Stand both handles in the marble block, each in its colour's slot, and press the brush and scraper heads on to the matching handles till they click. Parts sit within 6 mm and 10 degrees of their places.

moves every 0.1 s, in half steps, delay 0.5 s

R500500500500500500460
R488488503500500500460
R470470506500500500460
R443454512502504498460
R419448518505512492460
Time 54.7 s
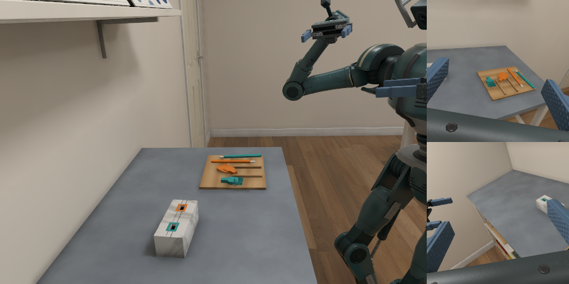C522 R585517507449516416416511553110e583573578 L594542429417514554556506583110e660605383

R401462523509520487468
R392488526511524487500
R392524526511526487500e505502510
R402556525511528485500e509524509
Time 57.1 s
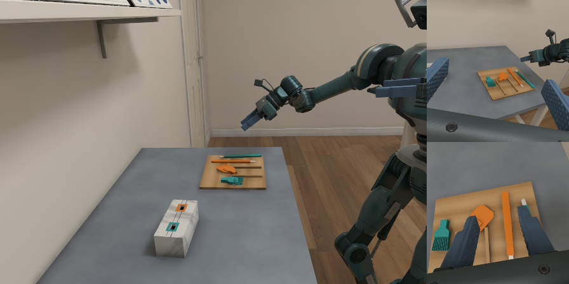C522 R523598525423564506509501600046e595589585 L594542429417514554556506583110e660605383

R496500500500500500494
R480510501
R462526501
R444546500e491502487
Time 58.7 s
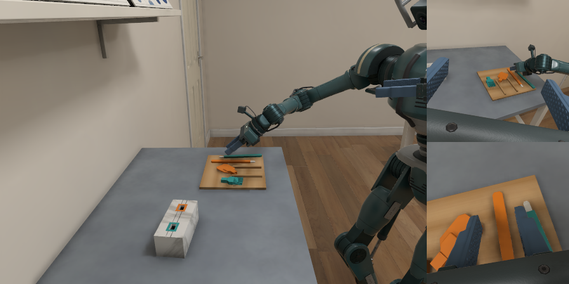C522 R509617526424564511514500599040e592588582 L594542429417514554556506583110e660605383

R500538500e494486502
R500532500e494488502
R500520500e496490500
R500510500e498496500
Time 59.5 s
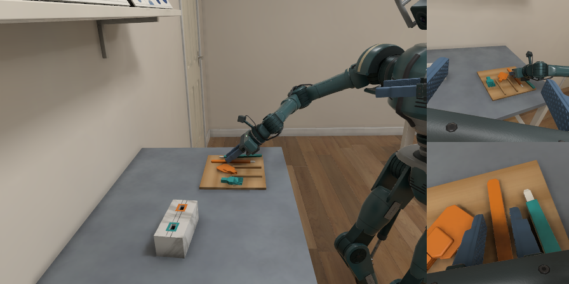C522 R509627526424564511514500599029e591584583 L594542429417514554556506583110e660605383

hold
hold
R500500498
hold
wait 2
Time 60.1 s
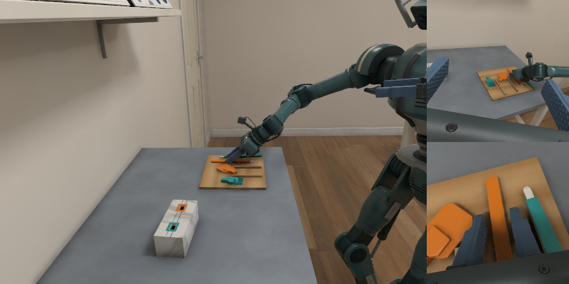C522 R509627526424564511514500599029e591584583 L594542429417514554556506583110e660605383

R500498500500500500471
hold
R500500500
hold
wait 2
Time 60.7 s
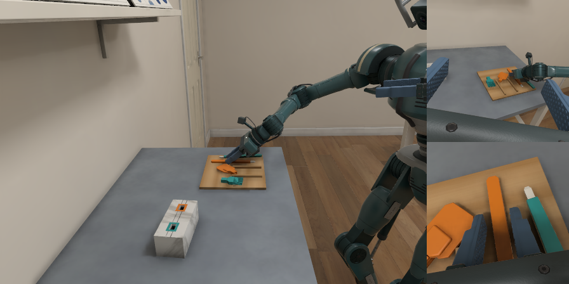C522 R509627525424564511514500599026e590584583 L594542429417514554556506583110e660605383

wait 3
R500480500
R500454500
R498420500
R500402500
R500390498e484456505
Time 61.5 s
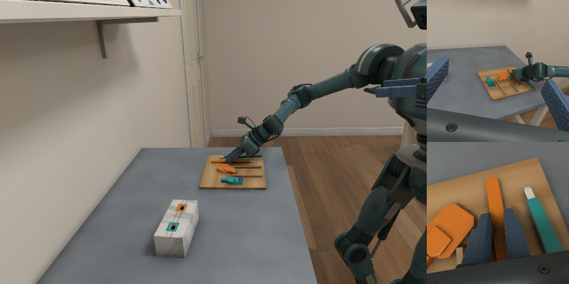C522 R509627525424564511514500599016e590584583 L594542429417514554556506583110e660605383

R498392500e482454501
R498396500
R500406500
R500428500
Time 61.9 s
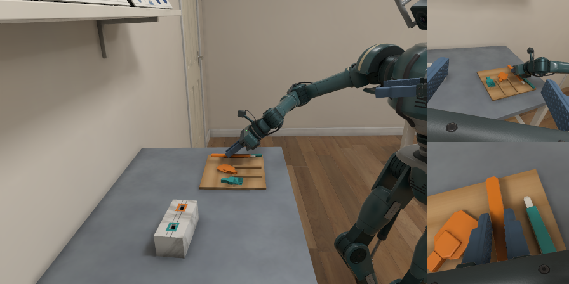C522 R509615525424564511514500599016e589579584 L594542429417514554556506583110e660605383

R498452498
R498478498
hold
R500500502
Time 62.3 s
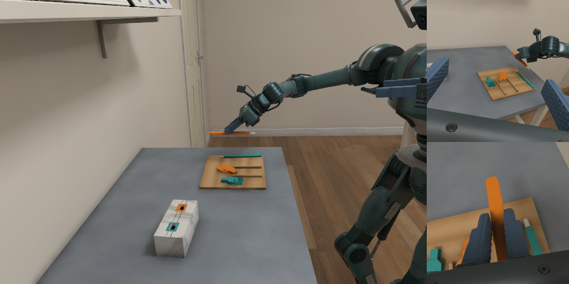C522 R509593525424564510514500599016e586570584 L594542429417514554556506583110e659605383

hold
hold
hold
hold
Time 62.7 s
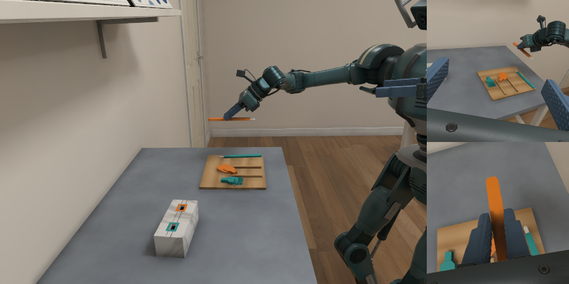C522 R509584525424564510514500599016e585568583 L594542428417514554556506583110e660605383

R500502502
hold
R500500500
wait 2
B502501504
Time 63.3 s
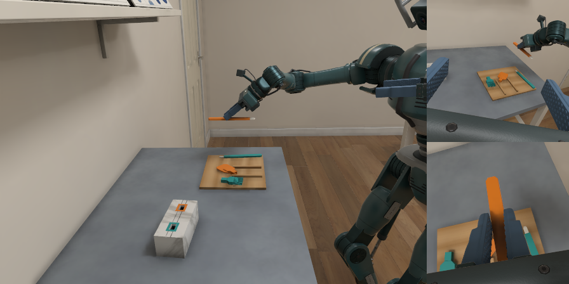C522 R509584526424564511514500599016e585568584 L594542429417514554556506583110e660605383

B508505515
B517511532
B526517548
B532521560
B536524567
B537526570
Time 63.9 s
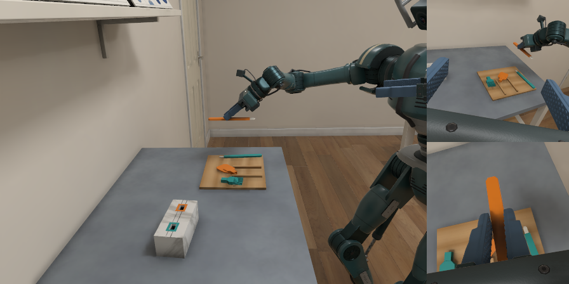C522 R508584524424564510513500599016e582568581 L594541428417514554555506583110e660605382

B536525569
B533523564
B528519554
B521514540
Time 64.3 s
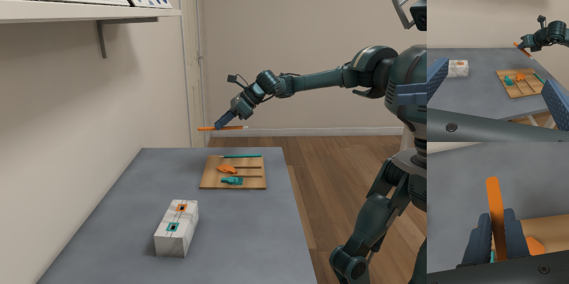C522 R497584488424564498498500600016e560568553 L596542406410514541542506591110e669605369

B512508523
hold
hold
hold
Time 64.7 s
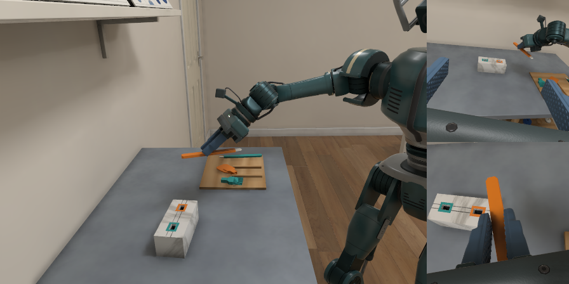C522 R490584438425564484479500598016e540568516 L604542377404514523523506597110e682605356

hold
hold
hold
hold
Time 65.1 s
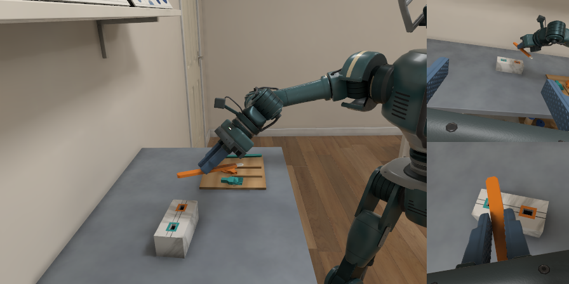C522 R490584423426564479473500596016e537568507 L607542368402514517518506598110e686605353

R502502502506496502500
R502502502514490503500
R504504504522484504500
R504504506528480504500
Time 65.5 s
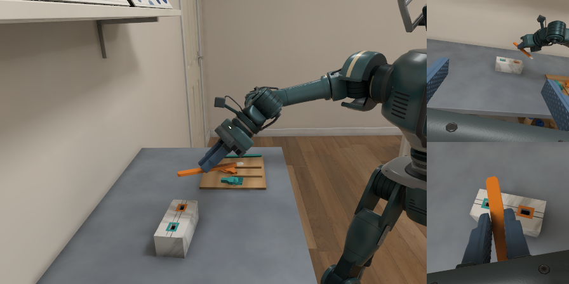C522 R490584424426564479473500596016e537568508 L607542369402514517518506598110e686605354

R506506506530478504500
R504504504530478504500
R506506504532478504500
R506506504532476504500
R506506504530476504500
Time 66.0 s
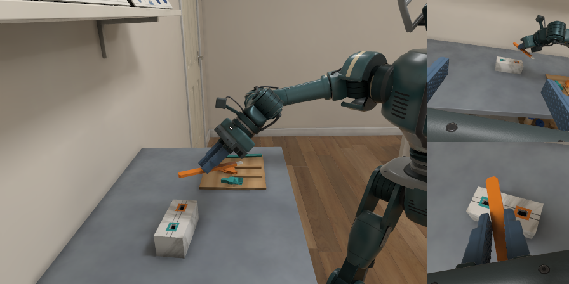C522 R491585425427565481463485592016e537567508 L607542369402514517518506598110e686605353

R504504506530478504500
R504504506530478502500
R504504504530476502500
R504506504530476502500
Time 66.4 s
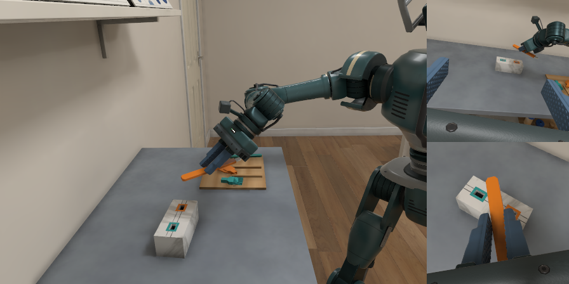C522 R492586425427567484451466581016e536564507 L607542369402514517518506598110e686605353

R504504504530476502500
R504506504530476502500
R504504504530476502500
R504504506532476502500
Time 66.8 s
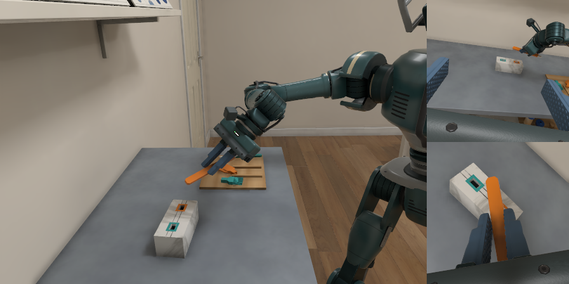C522 R493587426428568487440449561016e536562507 L607542369402514517518506598110e686605353

R504504504530476500500
R504506504530476500500
R504504504530476500500
R506506506530474500500
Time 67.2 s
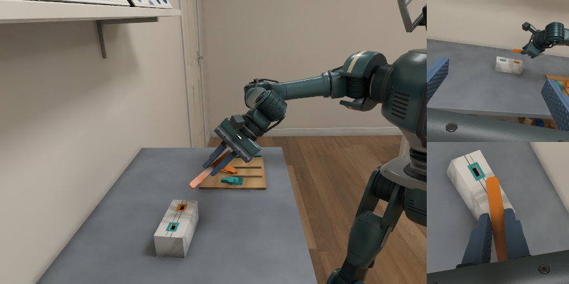C522 R494588427429570490432436537016e536560507 L607542369402514517518506598110e686605353

R504504504530474500500
R504504504530476500500
R504504504530476500500
R504506506530476498500
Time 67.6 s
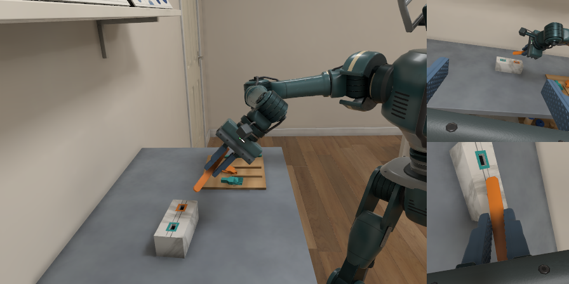C522 R495589428430571493429431509016e535558506 L607542369402514517518506598110e686605353

R504506506528474498500
R504506504528474498500
R504504504530474498500
R504504504530476498500
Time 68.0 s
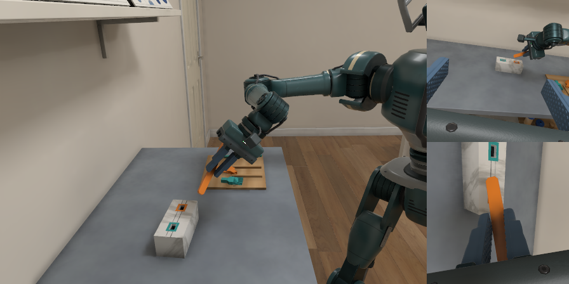C522 R496590429431572496430432480016e535556506 L607542369402514517518506598110e686605353

R504506504530476498500
R504506504528474496500
R504504504528474496500
R504504506528474496500
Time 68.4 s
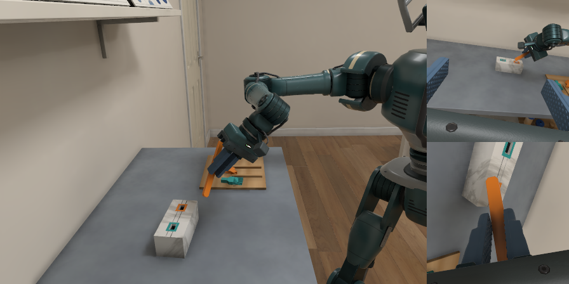C522 R497591430432574499435440453016e535555505 L607542369402514517518506598110e686605353

R504506504530474496500
R504508504530474496500
R504506504528474496500
R502506506528474496500
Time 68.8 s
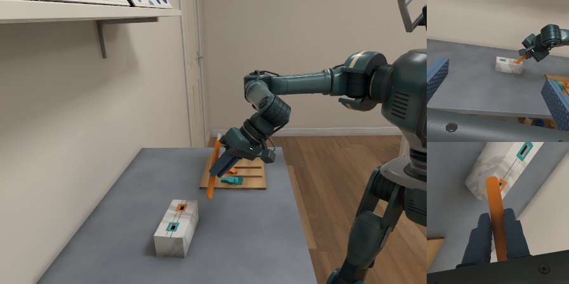C522 R498592431434575502445454430016e535553504 L607542369402514517518506598110e686605353

R502506504528474494500
R502508504528474494500
R502506502524476494500
R500506502518482497500
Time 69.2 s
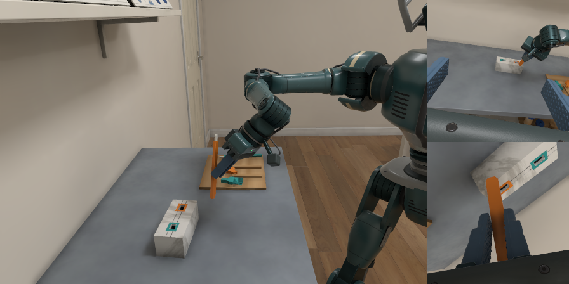C522 R499594431435576506460472413016e535551503 L607542369402514517518506598110e686605353

R498504502514488497500
hold
R500500500502498500500
hold
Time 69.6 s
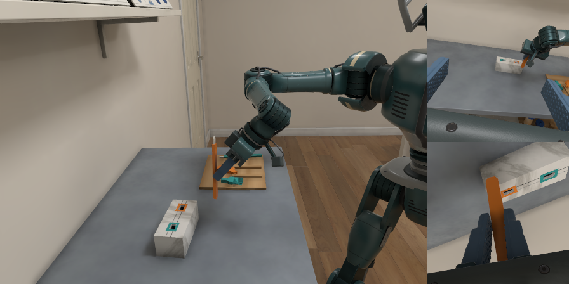C522 R499595432436577509479494402016e535550503 L607542369402514517518506598110e686605353

hold
hold
hold
R478500498
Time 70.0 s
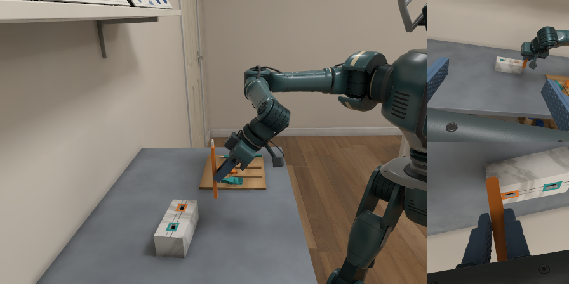C522 R499596433437577510484500401016e535550502 L607542369402514517518506598110e686605353

R452500498
R430504497500502500500
R419508496
R423512496498502502500
R438514497498502502500
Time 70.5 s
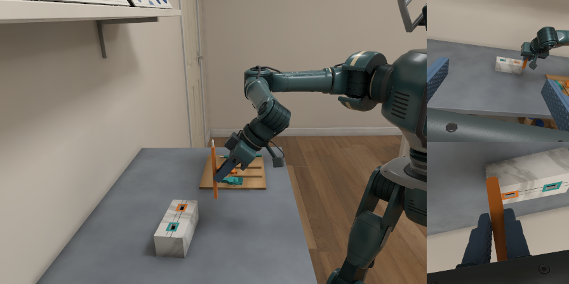C522 R498596432437577510484500401016e535550502 L607542369402514517518506598110e686605353

R456514499
R472514500
R488514499
R498514498
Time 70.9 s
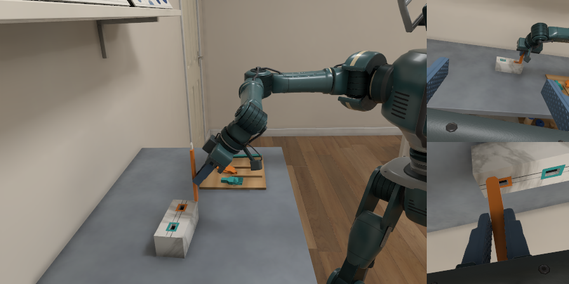C522 R482598432437577511483500402016e535551498 L607542369402514517518506598110e686605353

R500516500
R500518500
R498514502
hold
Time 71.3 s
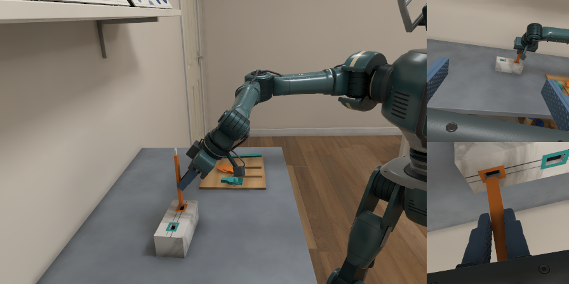C522 R475601431437577511482499402016e535552496 L607542369402514517518506598110e686605353

hold
R500512500
R500524500
R500532500
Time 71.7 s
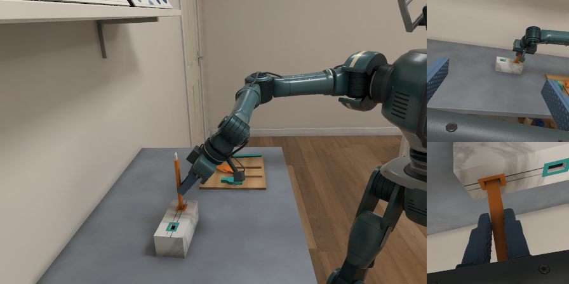C522 R476604431437577511482499402016e535554496 L607542369402514517518506598110e686605353

R498528500
R498526500
R498524500
R500518500
R500512502
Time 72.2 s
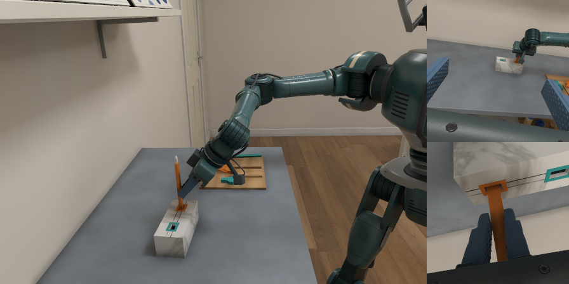C522 R476608431437577511482499402016e535555496 L607542369402514517518506598110e686605353

R498508500
hold
hold
hold
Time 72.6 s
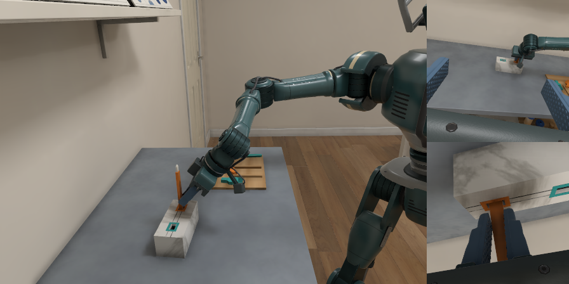C522 R476612431437577511482499402016e535557495 L607542369402514517518506598110e686605353

R498502500
hold
hold
hold
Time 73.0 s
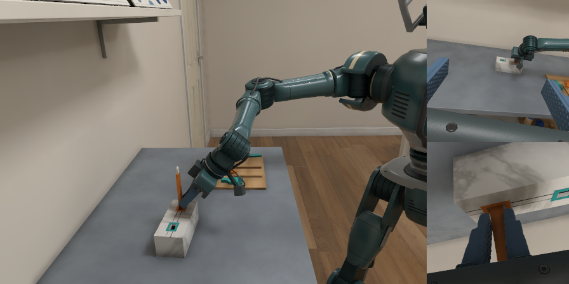C522 R476613431436576511482499402016e535558495 L607542369402514517518506598110e686605353

R500500500
hold
hold
hold
R500500500500500500530
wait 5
R504500500
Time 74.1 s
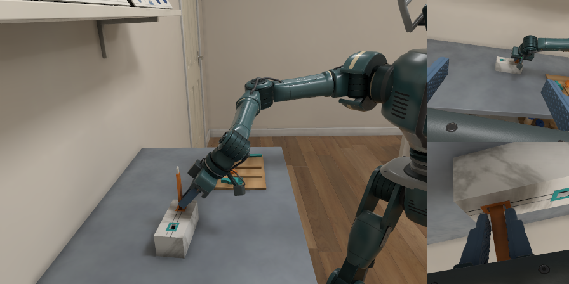C522 R476613431437576511482499402028e535557495 L607542369402514517518506598110e686605353

R526502504
R549502510498504500500
R556498524492512497500
R553492538483520493500
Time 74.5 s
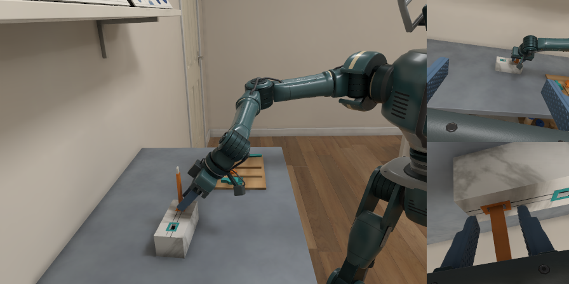C522 R476613431437576511482499402046e535557495 L607542369402514517518506598110e686605353

R542488547477528492500
R532488548477532492500
R524488546477532492500
R520490549477532492500
